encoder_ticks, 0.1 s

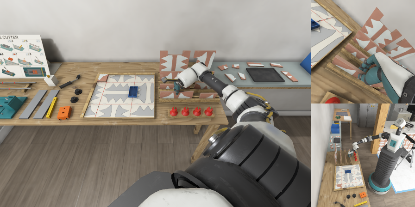R joints 4 59 77 -143 55 -144, 441 -554 78, 0 -1 -100, 77 -64 0, 5, tips 15 35 125, 24 55 126, 7 55 125, -10 40 61, -21 40 54. Torso joints 440. Base. Head -40 50. Camera 50 -56 706, 49 -41 -77, -64 -77 0
2091,2715,2919,426,2674,405,5,15,35,125,24,55,126,7,55,125,-10,40,61,-21,40,54,440,0,0,2048,1593,2616

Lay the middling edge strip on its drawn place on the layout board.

2087,2755,2955,455,2702,433,0,17,57,117,21,42,121,6,46,121,-10,41,58,-21,41,52,440,0,0,2048,1593,2616
